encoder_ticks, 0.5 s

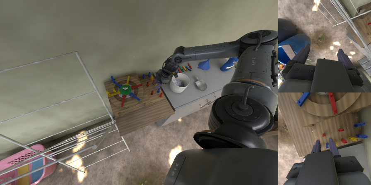R joints 66 95 -98 108 -44 6 50, 344 -484 142, 22 27 -94, 78 -63 0, 30. L joints 167 46 -126 128 -82 53 159, 320 250 554, 0 0 -100, 0 -100 0, 94. Torso joints 528. Base. Head -55 62. Camera 197 -53 834, 27 -39 -88, -82 -58 0
2804,3134,937,3281,1547,2113,2614,30,3951,2569,613,3505,1110,2656,3854,94,528,0,0,2048,1425,2750

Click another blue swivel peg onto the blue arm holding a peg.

2745,3107,890,3181,1624,2177,2481,30,3951,2568,613,3505,1111,2656,3855,94,528,0,0,2048,1425,2750
